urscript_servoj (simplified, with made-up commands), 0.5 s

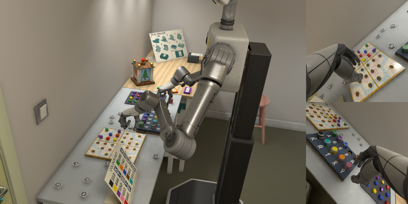R joints -16 49 -40 133 -1 -56 43, 359 -260 95, 0 1 -100, 96 27 0, 37, tips 14 24 134, 26 77 135, 7 78 135, -11 44 71. L joints 17 43 -57 127 4 -76 62, 485 157 141, 1 -1 -100, -98 18 -1, 37, tips 14 -24 134, 26 -78 135, 7 -78 135, -11 -44 71. Torso joints 877. Base. Camera 159 1407 990, 14 -87 -47, -98 -19 4
right: servoj([-0.2868, 0.8563, -0.6910, 2.3161, -0.0159, -0.9805, 0.7569])
right: rq_move(163)
right: set_thumb([0.014, 0.024, 0.134])
right: set_index([0.026, 0.077, 0.135])
right: set_middle([0.007, 0.078, 0.135])
right: set_ring([-0.011, 0.044, 0.071])
left: servoj([0.2892, 0.7536, -0.9947, 2.2110, 0.0703, -1.3192, 1.0820])
left: rq_move(163)
left: set_thumb([0.014, -0.024, 0.134])
left: set_index([0.026, -0.078, 0.135])
left: set_middle([0.007, -0.078, 0.135])
left: set_ring([-0.011, -0.044, 0.071])
set_torso([0.877])
set_base([0.000, 0.000, 0.0000])

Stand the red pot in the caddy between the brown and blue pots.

right: servoj([-0.5168, 0.9789, -0.4201, 2.2396, 0.0408, -0.7846, 0.8690])
right: set_index([0.026, 0.078, 0.135])
left: servoj([0.2904, 0.7534, -0.9946, 2.2115, 0.0713, -1.3211, 1.0817])
set_base([0.000, 0.000, 0.0002])
